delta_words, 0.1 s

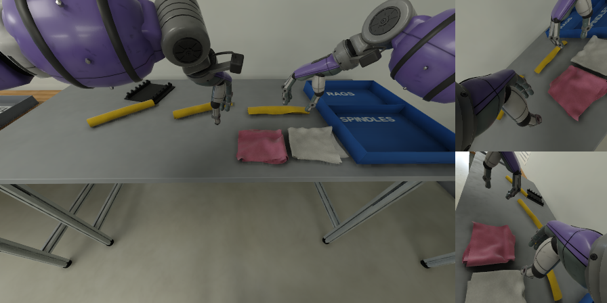R 206 247 437, -3 100 2, -80 -3 60, 50, tips 15 15 124, 21 79 126, 4 79 125, -13 80 121. L -16 241 379, 1 100 0, -30 0 -95, 50, tips 15 -14 124, 21 -79 125, 4 -79 125, -12 -79 121. Base. Head 0 46. Camera 1238, 0 72 70, 100 0 0

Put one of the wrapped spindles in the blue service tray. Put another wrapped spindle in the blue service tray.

R left 7 down 4 cw 5 close 1t500500500i500500500m500500500r500500500 L left 21 down 5 away 5 ccw 9 close 1t500500500i500500500m500500500r500500500 B500500500 E500499
